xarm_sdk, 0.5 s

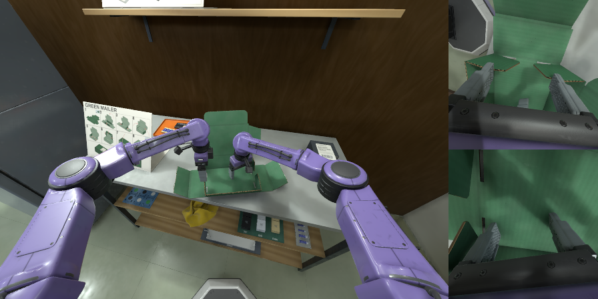R 591 -77 15, 1 0 -100, -45 90 0, 81. L 544 91 98, -7 0 -100, 100 6 -7, 92. Base. Head 0 44. Camera 125 -1 623, 72 0 -69, 0 -100 0
right.set_servo_cartesian([591.2, -76.6, 15.0, -180.0, 0.6, -153.5])
right.set_gripper_position(730)
left.set_servo_cartesian([543.7, 90.7, 98.2, -175.7, 0.0, 93.7])
left.set_gripper_position(832)
base.move(0.0, 0.0, 0.0)
head.move(0.1, 43.9)

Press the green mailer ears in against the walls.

right.set_servo_cartesian([592.8, -76.0, 6.8, -180.1, 0.1, -153.5])
right.set_gripper_position(732)
left.set_servo_cartesian([554.7, 93.5, 75.8, -176.9, 0.0, 93.8])
left.set_gripper_position(696)
base.move(0.2, 0.0, 0.0)
